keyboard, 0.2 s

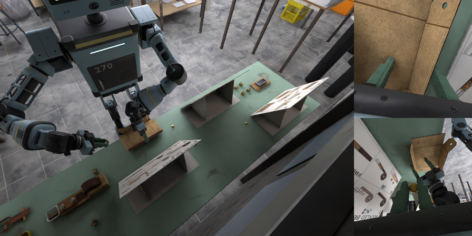R -329 781 364, 55 76 34, -61 9 79, 17. L -175 965 493, 24 91 -35, 53 -42 -74, 69. Base. Camera 1795, 3 83 55, 100 -3 0

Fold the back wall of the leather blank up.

R> x17 L> a3 f1 w4 k2 l1 x6
